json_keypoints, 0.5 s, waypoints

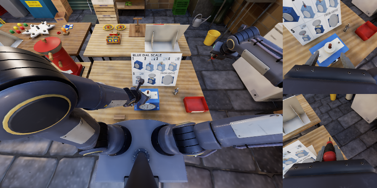R 521 -466 386, 54 -31 -79, -47 -88 2, 29. L 331 -21 231, 48 -39 -78, -64 -77 0, 72. Base. Head 0 62. Camera 36 -2 789, 47 0 -88, 0 -100 0
{"right": {"points": [456.7, -428.8, 480.6, 532.4, -443.9, 385.6, 509.4, -487.1, 386.7]}, "left": {"points": [273.3, 26.3, 324.9, 301.6, -56.3, 230.6, 360.1, 14.4, 230.9]}, "base": [0.0, 0.0, 0.000], "head": [0.000, 1.080]}

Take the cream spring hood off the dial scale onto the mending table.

{"right": {"points": [456.5, -429.0, 480.6, 525.6, -457.0, 385.9, 516.2, -474.6, 386.4]}, "left": {"points": [307.6, -2.3, 268.6, 335.8, -84.8, 174.3, 394.4, -14.1, 174.6]}, "base": [0.1, 0.1, 0.000], "head": [0.001, 1.078]}
